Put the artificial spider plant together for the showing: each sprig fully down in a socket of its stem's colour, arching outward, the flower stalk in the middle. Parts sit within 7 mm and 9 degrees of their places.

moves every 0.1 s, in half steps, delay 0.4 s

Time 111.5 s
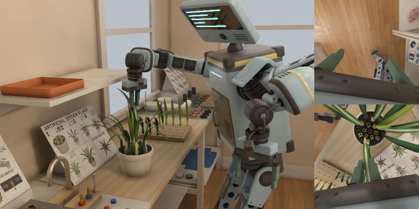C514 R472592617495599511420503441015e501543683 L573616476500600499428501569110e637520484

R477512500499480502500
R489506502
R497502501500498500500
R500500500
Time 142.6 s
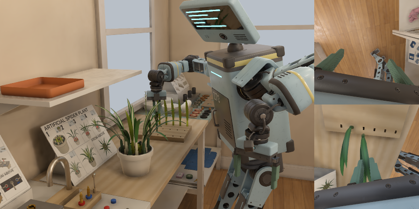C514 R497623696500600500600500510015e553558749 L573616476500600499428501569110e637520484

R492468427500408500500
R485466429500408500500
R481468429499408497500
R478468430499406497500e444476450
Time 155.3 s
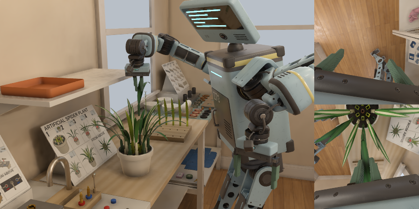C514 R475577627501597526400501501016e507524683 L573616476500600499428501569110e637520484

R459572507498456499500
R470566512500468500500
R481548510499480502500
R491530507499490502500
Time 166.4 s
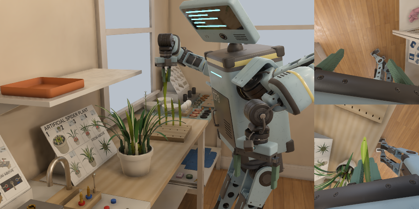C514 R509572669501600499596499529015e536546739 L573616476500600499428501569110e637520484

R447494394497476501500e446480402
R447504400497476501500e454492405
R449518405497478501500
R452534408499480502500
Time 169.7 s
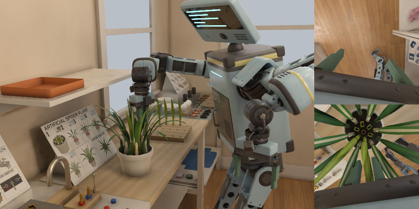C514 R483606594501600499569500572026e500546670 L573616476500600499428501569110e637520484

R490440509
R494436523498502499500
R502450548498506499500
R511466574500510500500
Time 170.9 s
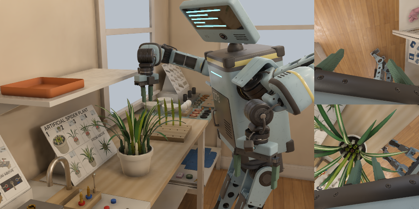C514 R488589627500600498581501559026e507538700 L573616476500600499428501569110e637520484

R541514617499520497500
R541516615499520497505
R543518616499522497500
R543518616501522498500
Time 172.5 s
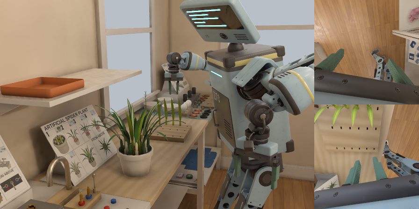C514 R523602726500600492600500498031e595566753 L573616476500600499428501569110e637520484

R512516538
R508510520500504500500
hold
hold
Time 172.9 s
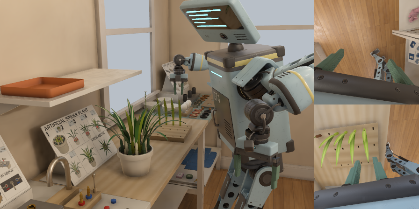C514 R531607748499600492599500483031e608564750 L573616476500600499428500569110e637520484

hold
hold
R498514499
R497532497
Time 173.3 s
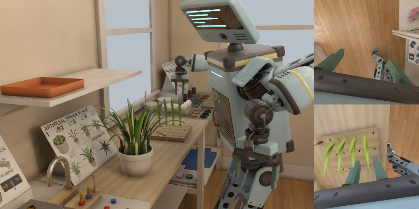C514 R533609754499600492598500480031e610564750 L573616476500600499428501569110e637520484

R498548495e503508499
R499556496e505510498
R499560496e498506499
R499556497e500502500
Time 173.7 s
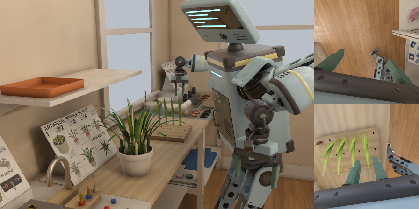C514 R533610754499600492598500480031e610564750 L573616476500600499428501569110e637520484

R499542497502500501500e496504501
R501530498
R499518497
R500510500
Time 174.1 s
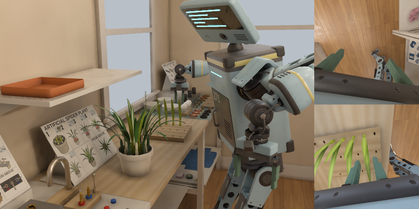C514 R533624752499600492598500480031e610565749 L573616476500600499428501569110e637520484

hold
R500500500
R500500500500500500492
hold
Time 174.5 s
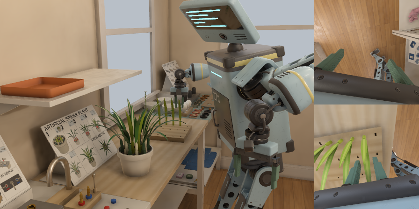C514 R533629752499600493598500480031e610566750 L573616476500600499428500569110e637520484

hold
R500500500500500500492
hold
R500500500500500500493
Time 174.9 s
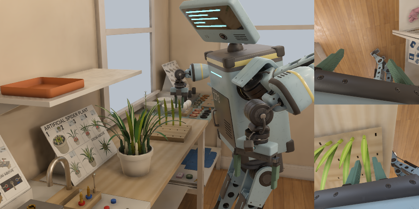C514 R533630752498600493598500480023e610566750 L573616476500600499428501569110e637520484

hold
hold
R500498500
R500492500
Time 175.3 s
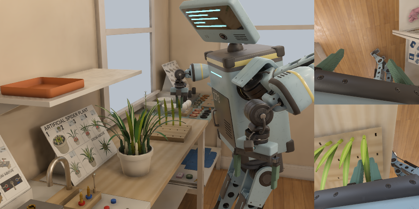C514 R533630752499600493598500480016e610566750 L573616476500600499428501569110e637520484

R500484500
R501474498
R501468498
R500470500
R500476500
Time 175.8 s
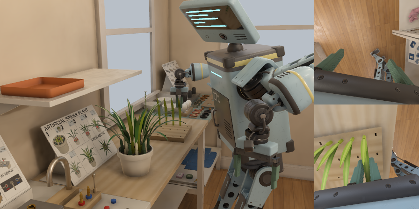C514 R533629752498600493598500480015e610566750 L573616476500600499428501569110e637520484

R500488500
hold
hold
R500492494500496500500
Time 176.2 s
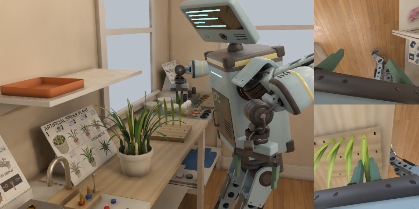C514 R533622752498600493598500480015e611565749 L573616476500600499428501569110e637520484

R501482485500490500500e500506500
R499472472500480500500
R498462459500468500500
R492450440500450500500
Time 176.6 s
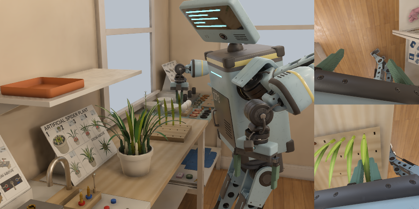C514 R533621752499600493598500480015e611564749 L573616476500600499428501569110e637520484

R484440422498434499500e462496512
R478434409498422499500e445498516
R473432403500414500500e427492518
R468432401500410500500e404484518
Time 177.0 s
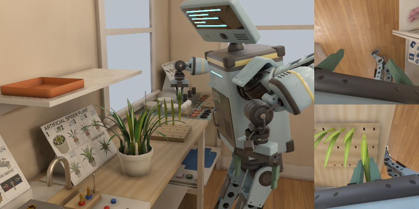C514 R533614744500600493600500500015e610564750 L573616476500600499428501569110e637520484

R465432402498408499500e389478513
R460432405498408499500e379472505
R458438406498410499500
R455438407498410499500
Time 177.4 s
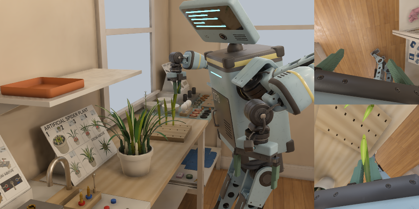C514 R528599724504600495582500558015e598563753 L573616476500600499428501569110e637520484

R455442407498408499500
R453446406498408499500
R452448408500410500500e385456448
R450454409499408502500e398444435
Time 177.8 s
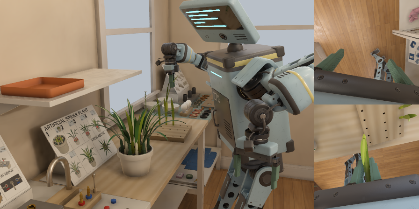C514 R519585703507600499525500597015e572557754 L573616476500600499428501569110e637520484

R448458409498408499500e418428432
R446464408498408499500e435418427
R444470409499410502500e447420423
R441478411499410502500e448438420
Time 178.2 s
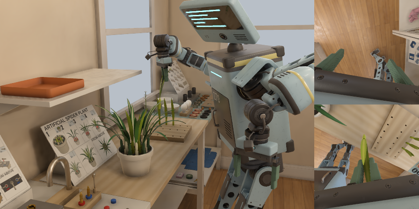C514 R508573683508600504455500590015e544547744 L573616476500600499428501569110e637520484

R439484410499408502500e452450416
R435496410499408502500e452470416
R433504410499408502500e450490416
R435516410500408500500e449510418
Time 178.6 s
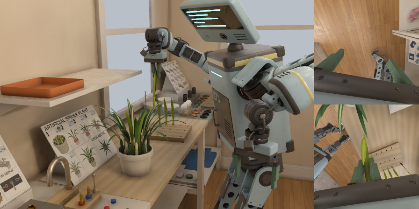C514 R496565662504600509408500539015e528530728 L573616476500600499428501569110e637520484

R432528412500408500500e451522418
R432538412497408501500e458528423
R435548415497408501500e463534427
R441556417497408501500e468538429
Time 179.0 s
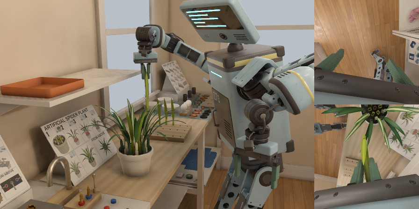C514 R483565642498599510405501469015e517523708 L573616476500600499428501569110e637520484

R446566421499410502500
R451570425499414504500
R456572433497422501500
R465564449497438501500
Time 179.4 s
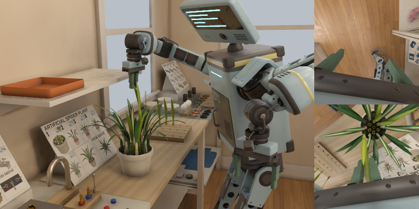C514 R469573622493600506448502415015e507528690 L573616476500600499428501569110e637520484

R477556464499454502500
R487542478499470502500
R491528488499484502500
R495514496
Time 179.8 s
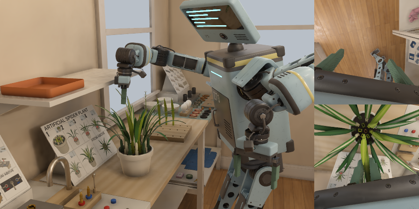C514 R459588606491600500508501400015e502538675 L573616476500600499428501569110e637520484

hold
hold
hold
hold
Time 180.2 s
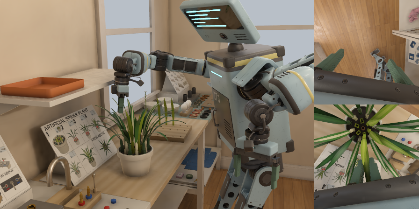C514 R456596602490599498527501404015e500544670 L573616476500600499428501569110e637520484

R499508502
R499516502
R499526502
R500532500
R500534500
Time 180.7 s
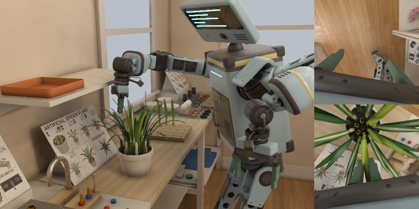C514 R456596601490599498527501404015e500544670 L573616476500600499428501569110e637520484

R500530500
R502518501
R500506500
R500504500
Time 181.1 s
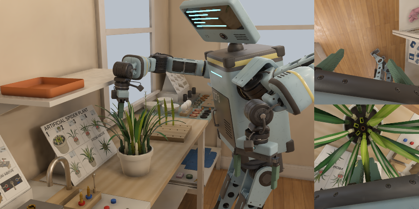C514 R456602602490599498527501404015e500547670 L573616476500600499428501569110e637520484

hold
R500504500501500498511
hold
hold
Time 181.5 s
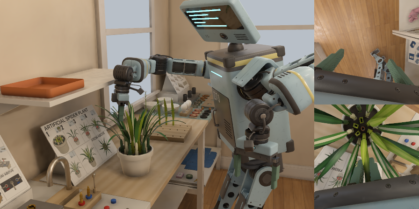C514 R456605602490599498527501404015e500549670 L573616476500600499428500569110e637520484

hold
R500496500
R502484501
R504468499
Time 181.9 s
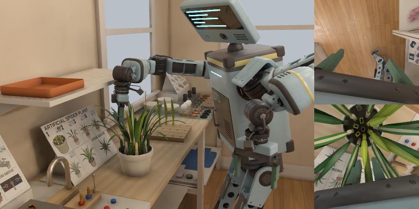C514 R456606602491600498527501404026e499550670 L573616476500600499428501569110e637520484

R506446500
R509434503500502500500
R515440516500514500500
R523460532500530500500
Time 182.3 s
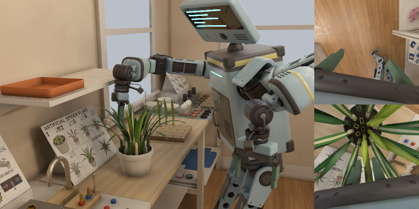C514 R456603602491600498527501404026e500549670 L573616476500600499428501569110e637520484

R533476557500554500500
R544486578500574500500e514476579
R552496591501586498500e519478590
R555500594501592498500e523486589
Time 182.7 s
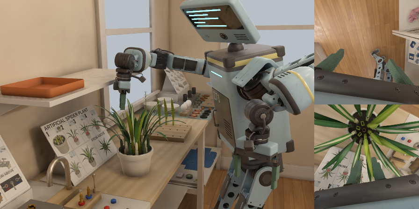C514 R459591604490600499520501402026e501542672 L573616476500600499428500569110e637520484

R554504598501596498500e529492589
R554502596499596497500e536492590
R554504596499594497500
R554508596499594497500
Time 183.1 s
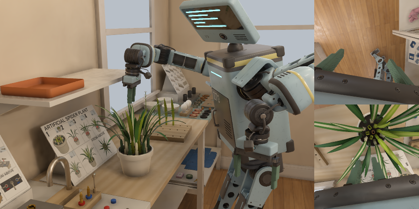C514 R469588622491599504463501407026e503537688 L573616476500600499428501569110e637520484

R553504596498594499500
R552508598499594497500
R548508596499594497500e567510584
R547510594498596499500e573514580
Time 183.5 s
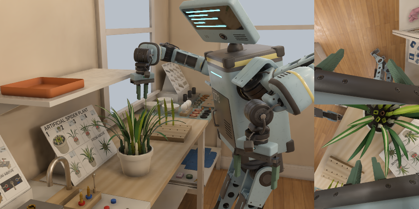C514 R481589643496600508411500455026e511536708 L573616476500600500428500569110e637520484

R547510594497594501500e582522579
R546512595498594499505
R542510594497594501500
R539514591499590502500
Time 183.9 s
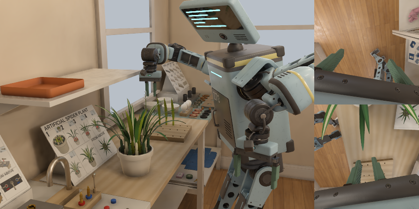C514 R492590664502600507403500526026e524538727 L573616476500600499428500569110e637520484

R535514585500584500500
R530512577500576500500
R527510572502570501500
R526512569501568503500
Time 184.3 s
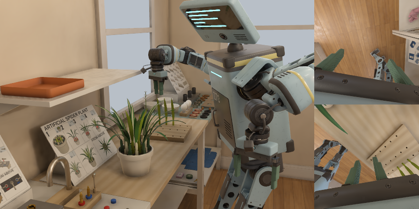C514 R502593685503600502444500583031e543545744 L573616476500600499428500569110e637520484

R525514577501576503500
R527518589502586501500
R527520597502590501500e576542508
R525520596502592501500e570540502
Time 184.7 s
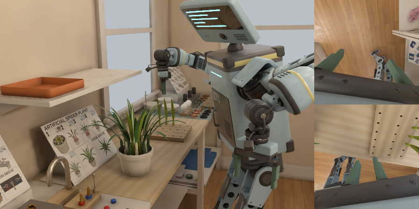C514 R508595702503600500499500600031e562554752 L573616476500600499428500569110e637520484

R525522596502594501500e561536497
R525522596502592501500e562512495
R523526596501590498500e553494496
R519524590501586498500
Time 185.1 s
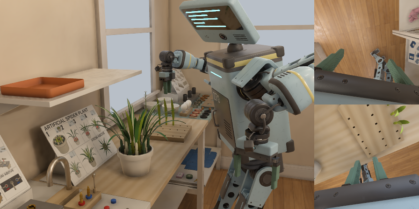C514 R514599722501600499561500579031e579563754 L573616476500600499428501569110e637520484

R515522576502572501500
R513522558503556499500
R507516539501538498500
R503512522500522500500
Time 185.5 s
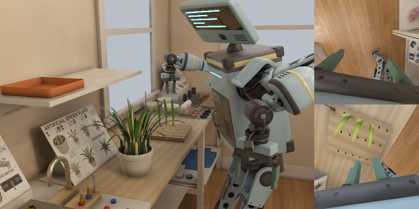C514 R519604743500600499598500520031e592567754 L573616476500600499428500569110e637520484

R503508510
R501502503502502501500
hold
R500500500500500500500
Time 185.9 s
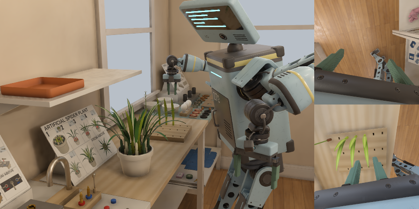C514 R521608754500600499599499484031e597566753 L573616476500600499428500569110e637520484

R500502500
R498514499e500506500
R498530499e503510499
R498546499
R500558500
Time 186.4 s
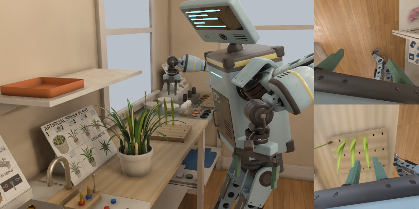C514 R522609756500600500598500480031e598566753 L573616476500600499428501569110e637520484

R500558500
R502556501
R500542500
R500530500e498508499
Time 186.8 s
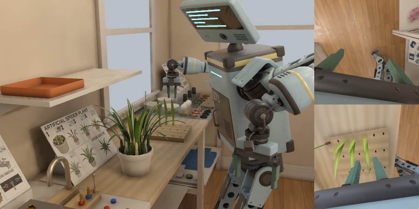C514 R521615755500600500598500480031e598567753 L573616476500600499428501569110e637520484

R500518500
R500510500
hold
hold
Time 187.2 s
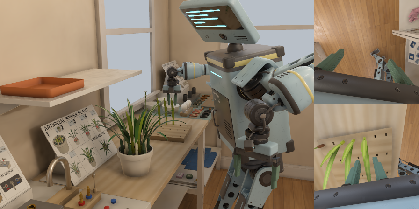C514 R521627755500600499598500480031e598567753 L573616476500600499428501569110e637520484

R498500499500500500492
hold
R500500500500500500492
hold
